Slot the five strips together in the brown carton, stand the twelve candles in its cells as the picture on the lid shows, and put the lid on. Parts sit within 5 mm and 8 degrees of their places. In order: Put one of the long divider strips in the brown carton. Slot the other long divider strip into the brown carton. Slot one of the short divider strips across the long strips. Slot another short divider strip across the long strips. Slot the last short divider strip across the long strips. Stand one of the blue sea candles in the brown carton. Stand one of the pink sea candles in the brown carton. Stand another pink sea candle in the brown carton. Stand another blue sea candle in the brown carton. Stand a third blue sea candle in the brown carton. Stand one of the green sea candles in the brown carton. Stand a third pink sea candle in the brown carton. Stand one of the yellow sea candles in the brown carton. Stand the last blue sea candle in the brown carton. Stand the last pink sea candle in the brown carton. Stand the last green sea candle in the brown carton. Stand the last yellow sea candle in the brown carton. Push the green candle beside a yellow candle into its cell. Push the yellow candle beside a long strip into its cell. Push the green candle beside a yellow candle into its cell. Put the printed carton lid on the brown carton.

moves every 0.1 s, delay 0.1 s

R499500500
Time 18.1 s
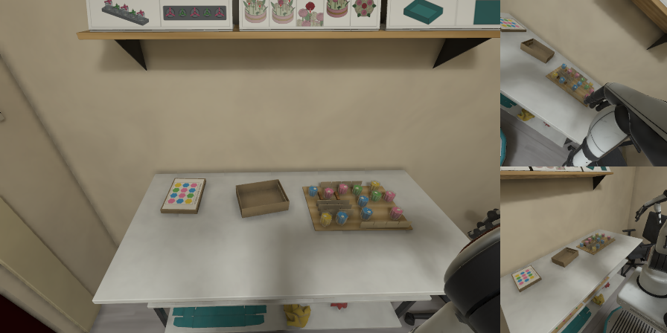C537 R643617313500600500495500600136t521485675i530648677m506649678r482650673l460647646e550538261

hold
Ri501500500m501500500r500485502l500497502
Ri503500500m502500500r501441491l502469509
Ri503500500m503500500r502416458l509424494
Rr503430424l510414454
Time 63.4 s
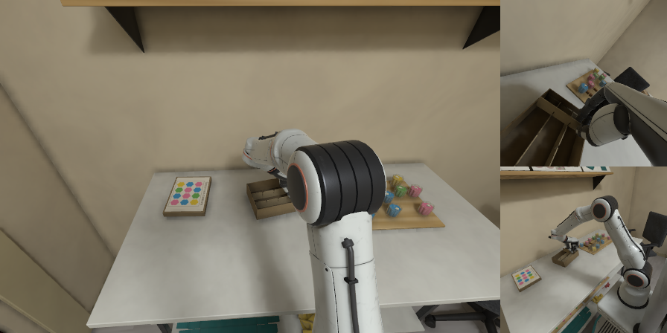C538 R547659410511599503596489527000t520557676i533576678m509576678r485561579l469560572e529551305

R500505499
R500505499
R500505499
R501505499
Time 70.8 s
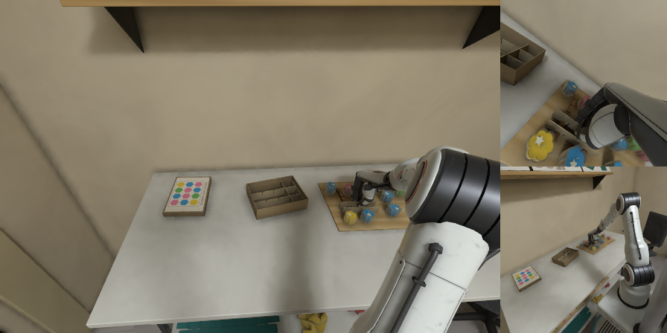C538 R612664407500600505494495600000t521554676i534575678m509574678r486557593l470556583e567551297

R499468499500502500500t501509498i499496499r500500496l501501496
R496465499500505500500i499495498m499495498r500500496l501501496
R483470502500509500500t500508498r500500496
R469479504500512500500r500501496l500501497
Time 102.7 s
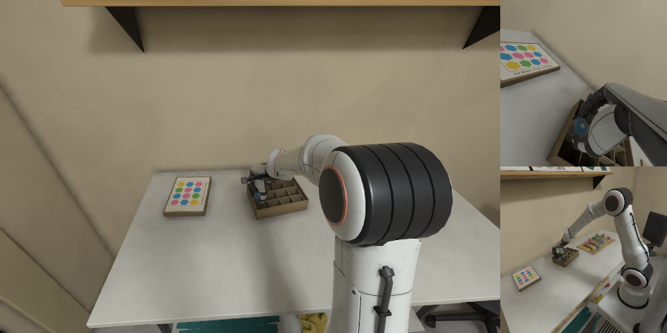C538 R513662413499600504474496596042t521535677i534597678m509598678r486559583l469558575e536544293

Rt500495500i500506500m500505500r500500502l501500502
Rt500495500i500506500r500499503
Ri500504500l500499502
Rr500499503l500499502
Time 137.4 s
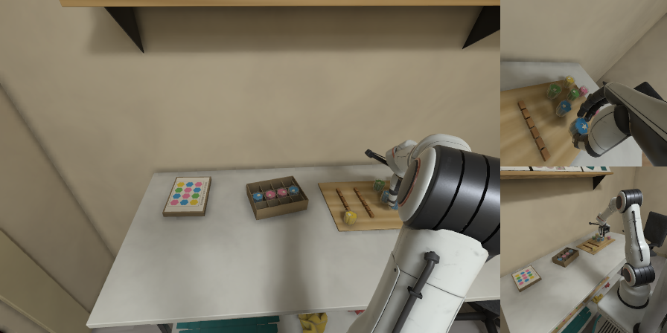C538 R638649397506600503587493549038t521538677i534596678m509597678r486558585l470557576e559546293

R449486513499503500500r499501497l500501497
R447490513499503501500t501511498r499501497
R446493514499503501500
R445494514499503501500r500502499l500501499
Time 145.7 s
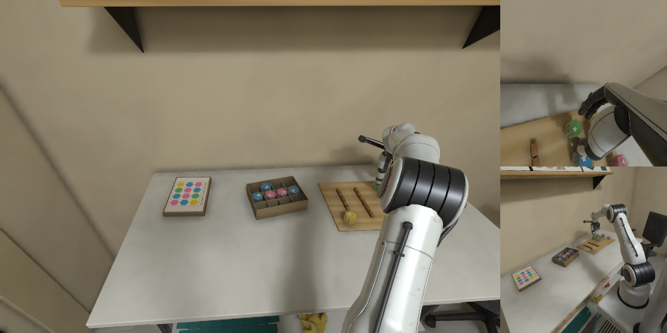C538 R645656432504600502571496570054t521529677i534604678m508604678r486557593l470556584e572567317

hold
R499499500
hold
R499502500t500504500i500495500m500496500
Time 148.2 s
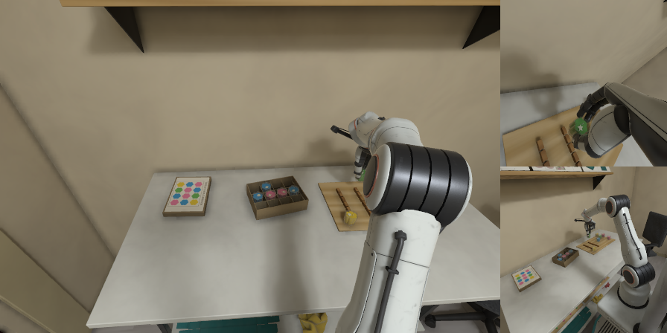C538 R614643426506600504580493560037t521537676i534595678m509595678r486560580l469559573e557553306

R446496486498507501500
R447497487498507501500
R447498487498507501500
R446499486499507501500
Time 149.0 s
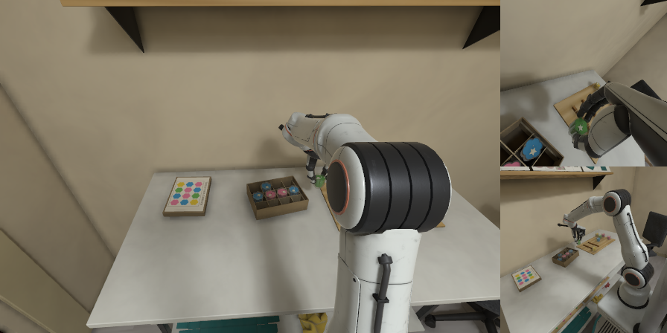C538 R565641414506600502591493540037t521537676i534595678m509595678r485561579l468560572e538546296

R448502486499506502500
R448503487498506502500
R447505487498506501500
R449508487499506501500
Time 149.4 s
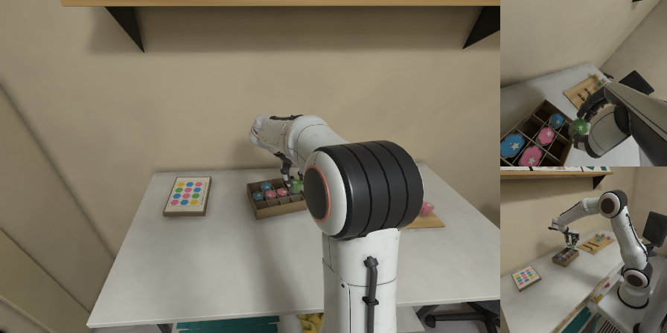C538 R542643409506600502595494531037t521537676i534595678m509595678r485561579l468560572e531547297

R455509488499505501500
R469511491499503501500
R483512495
R494507497
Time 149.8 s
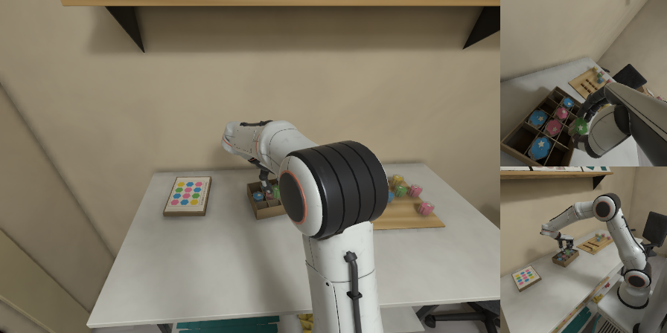C538 R528647405506600501596494526037t521537676i534595678m509595678r485561579l468560572e526548299

hold
hold
hold
R502503499
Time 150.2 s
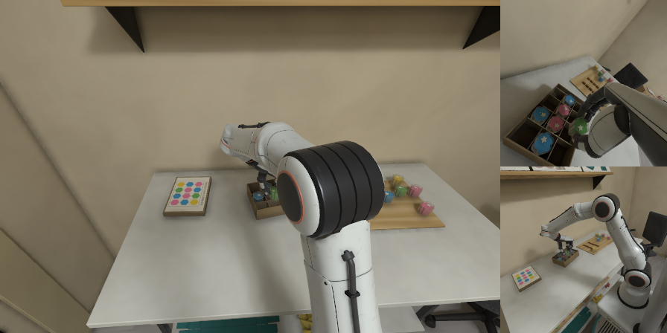C538 R528648405505600501596495526037t521537676i534595678m509595678r485561579l468560572e526548299

R502507499500501501500t501507499i499495499m500497499
R502515499t501506499i499496499m500498499
R501521499500500500500t501505499r500500501l501499501
R501525498i499497499
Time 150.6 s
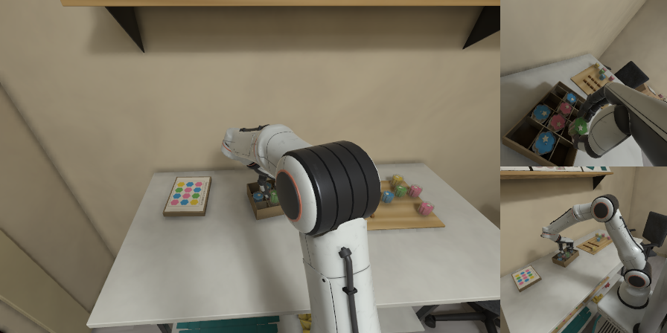C538 R528654405505600500597495525037t522536676i534595678m509595677r485561579l469560572e525550302

R500523498t500505499m500499500r500499502l501499502
R501515499r500499502l501499502
R501507499r500499502l501499502
R501501499t500504499r500499502
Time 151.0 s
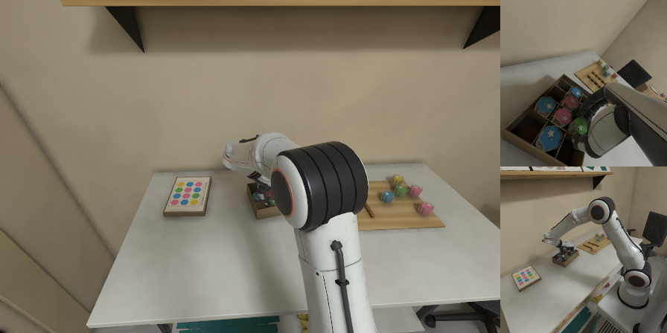C538 R528662405505600500597495526038t521536676i534595678m509595678r486560582l469558575e524551304

Rl501500501
hold
Rr500500501l501500501
Rt500504500i500498500
Rt500501500i500499500m500499500l500499500
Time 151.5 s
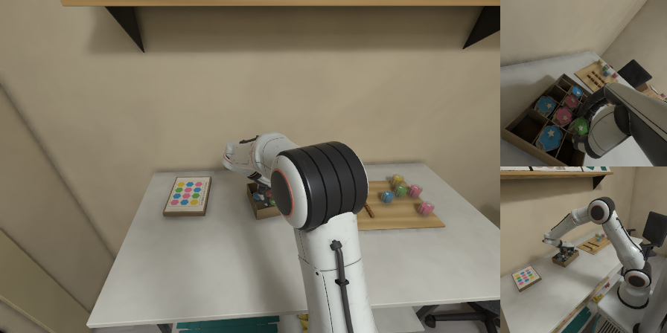C538 R528662405505600500597495526038t521536676i534595678m509595678r486559584l470558576e524551304

Rt500499500i500501500m500501500r500500499l500500499
Rt500499500i500501500m500502500
Rt500498500i500502500m500503500
Rt500498500i500503500m500503500
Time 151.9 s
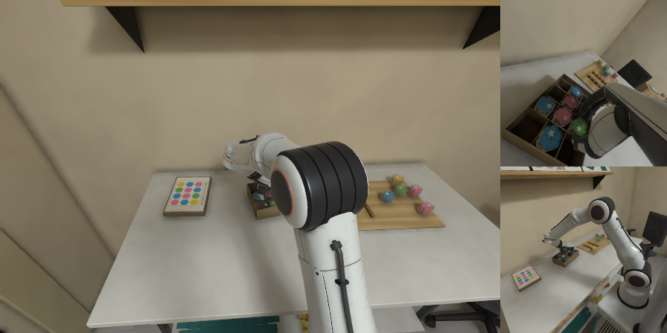C538 R528662405505600501597495526042t521534677i534597678m509597678r486559583l469558575e524551304

Rt500494500i500507500m500506500r500499502l500500502
Rt500496500r500500504l501498504
Rm500504500r500500505l501497504
Rr500500505l501498504
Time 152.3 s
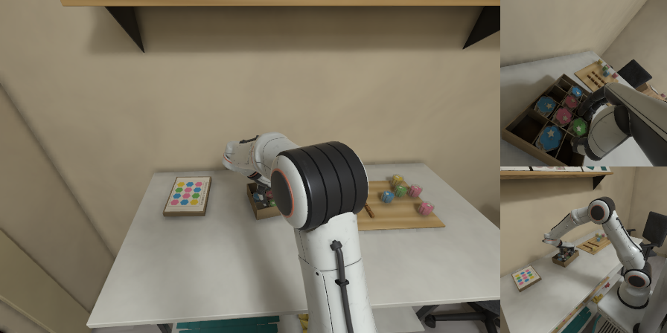C538 R528662405505600501597495526053t521529677i534603678m509603678r486559587l470556579e524551304

R501498499l501499503
R501490499i499500500r500500503
R502481499r500500503l501500502
R512480499l500500502
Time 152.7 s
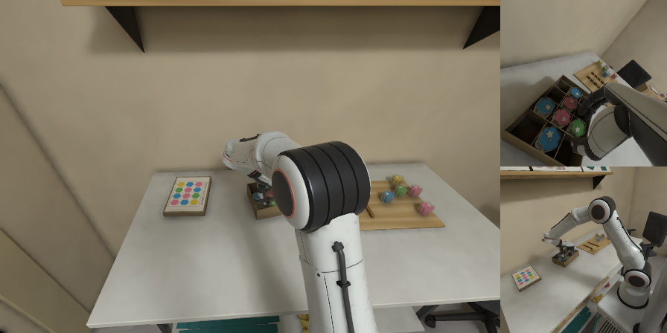C538 R528658405505600501597495526053t521529677i533604678m509604678r486559591l470555582e525550302

R525483499r500499502
R538488498l500501502
R548490497r500499501
R552493496
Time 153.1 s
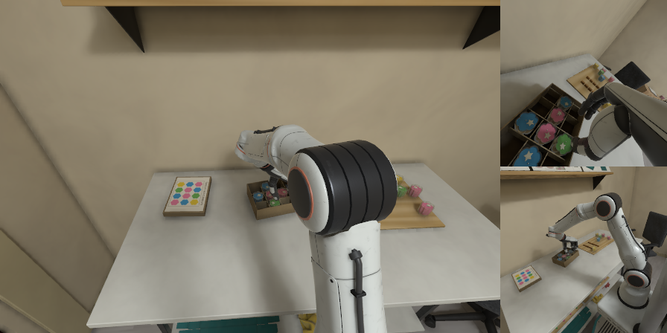C538 R543653404504600500597496526053t521529677i533604678m509604678r486558593l470555585e531547298

R554493497
R552495497
R553496497
R553497497
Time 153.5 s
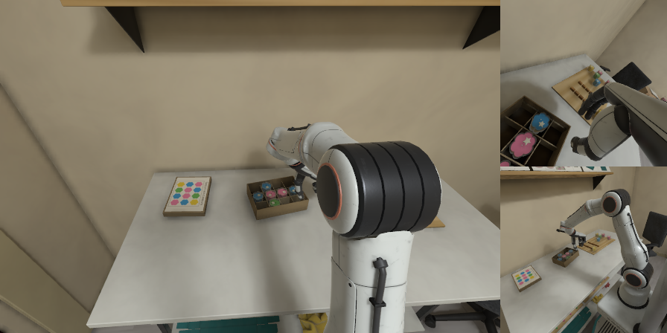C538 R567651403504600500597496526053t521529677i533604678m509604678r486557594l470555585e538545295

R553496497
R553497497501500498500
R553498497
R553498497
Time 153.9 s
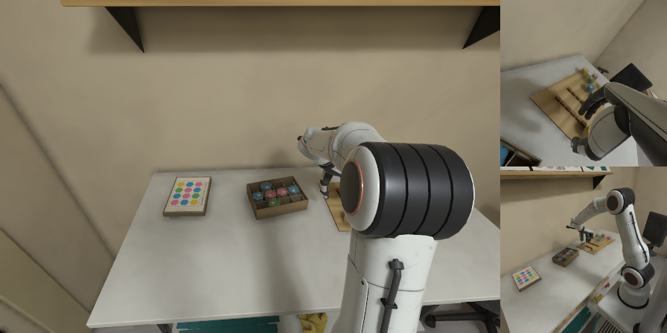C538 R590650402504600500596496526053t521529677i533604678m509604678r486557594l470555585e545545294

R552498498
R552499498
R554499497
R552499497
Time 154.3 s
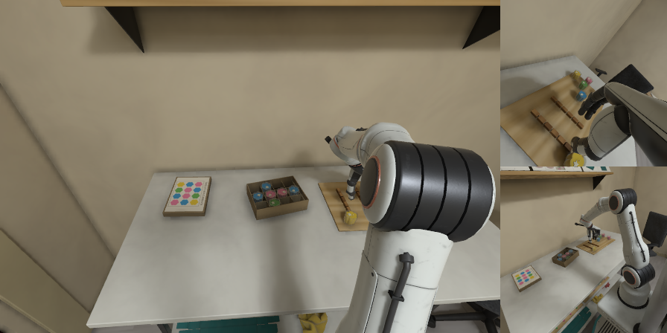C538 R613650401504600500596496526053t521529677i533604678m509604678r486557594l470555585e551546296

R553499497501501498500
R552500497
R551500498
R553501498
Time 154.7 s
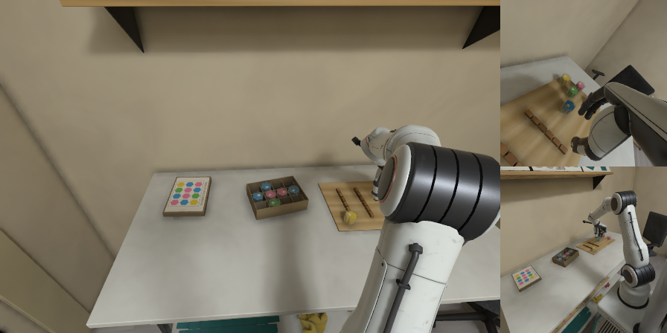C538 R636650400505600500597496526053t521529677i533604678m509604678r486557594l470555585e560550300

R553501498
R553502497
R551502497
R551504498501500498500
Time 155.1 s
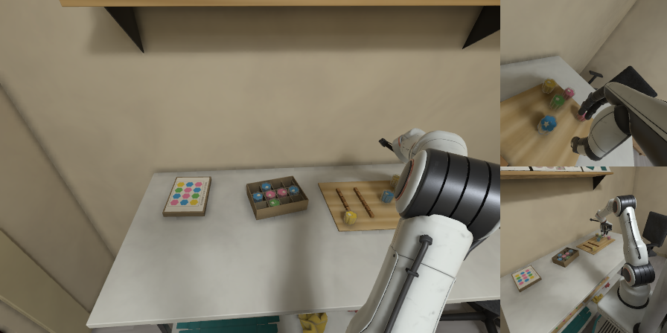C538 R659651399504600500597496526053t521529677i533604678m509604678r486557594l470555585e570556304

R547506498
R532508499
R516509499
R506505500
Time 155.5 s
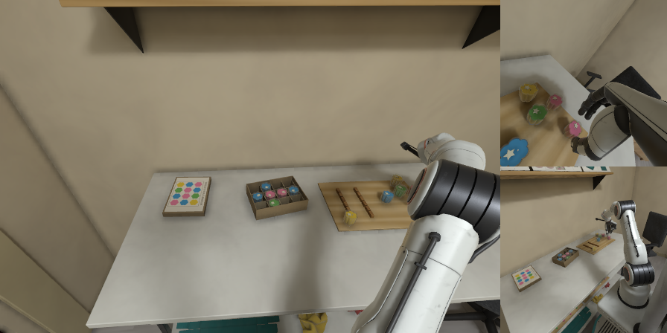C538 R674655399505600500597495526053t521529677i533604678m509604678r486557594l470555585e578562307

hold
hold
R498499499
R498501499t500503500i500496500m500497500
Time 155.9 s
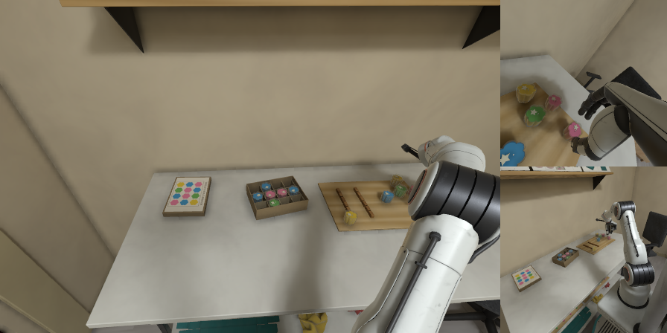C538 R675656399506600501597494526053t521529677i533604678m509604678r486557594l470555585e578563307

R498512499t500505500i500494500m500495500
R497522500t500505500i500494500m500495500
R498519499t500504500i500494500m500495500
R499508499t500504500i500494500m500495500
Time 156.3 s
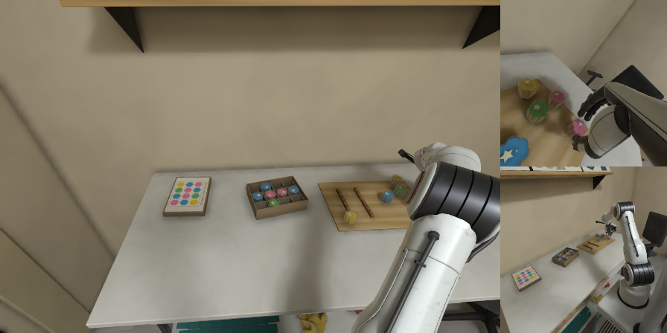C538 R674663399506600501596494526042t521534677i533597679m509598678r486557594l470555585e579564309

R499501499t500504500i500493500m500495500
Rt500500499i500498499m500499500
Rt501504499i500497499m500499499r500500499l500500499
Rt501508498i499496498m500497498r500500496l501500496
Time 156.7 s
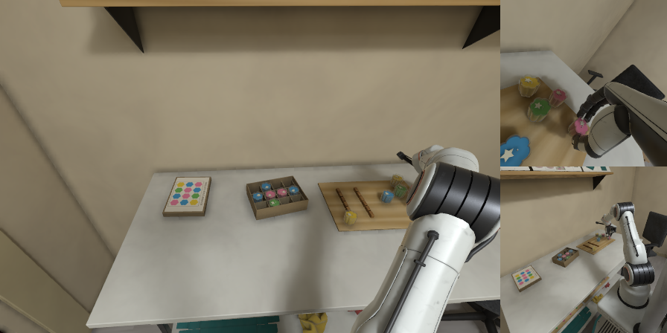C538 R674663399506600501596494526039t521535676i534594678m509596678r486557593l470555585e579564309

Rt501511498i499494498m500496498
R499497499r500500496l501501496
R499488499r500500496l501501496
R499477499r500500496
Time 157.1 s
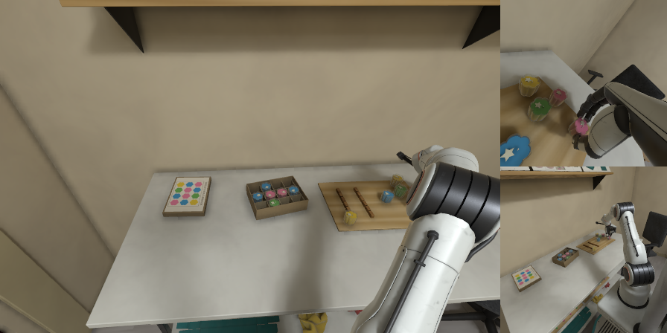C538 R674662399506600501597494525037t521536676i534593678m509595677r486557588l470556580e579564309

R497468499r500501496l501501497
R492467500r499501496l500501497
R477472503
R461480505r499501496l500501497
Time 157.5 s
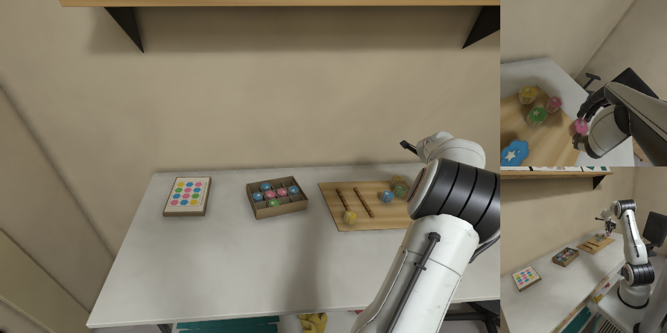C538 R672650399506600501597494525037t521536676i534593678m509595677r486558584l470557576e576561306

R451485507
R447489508l500501498
R446492508r500502498l500501498
R446493508499500501500
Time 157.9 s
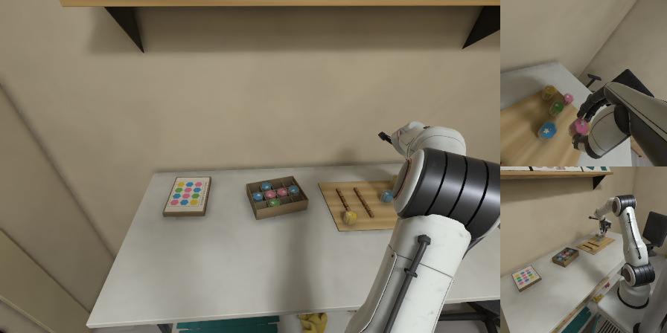C538 R648644403507600502596493525037t521536676i534593678m509595677r486559580l469559573e564553302

R446494508
R447496507
R446497507
R446496508
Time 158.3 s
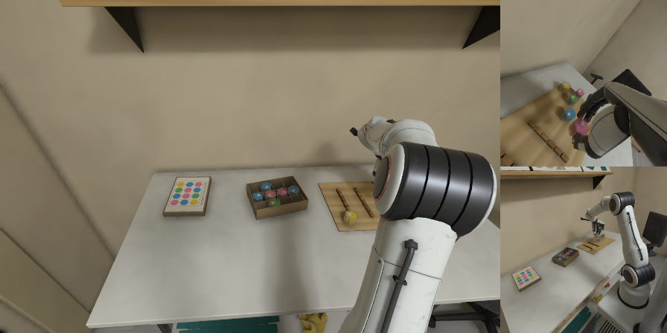C538 R624643407507600501597493525037t521536676i534593678m509595677r486560579l469559572e555549300

R446497508
R446497508
R447498508
R447498508
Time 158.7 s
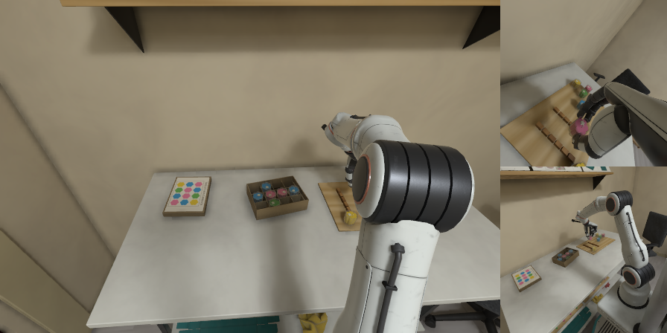C538 R604641410507600501597493525037t521536676i534593678m509595677r486560579l469559572e549548300

R445498508
R446498508
R446500509499500502500
R446500508
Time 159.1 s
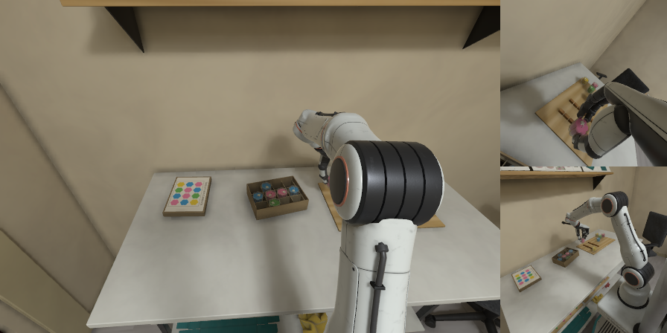C538 R578641415507600501597493525037t521536676i534593678m509595677r486560579l469559572e541549302

R446500508
R446500508500499501500t502510498i499495499r499501500
R447501508
R447501508
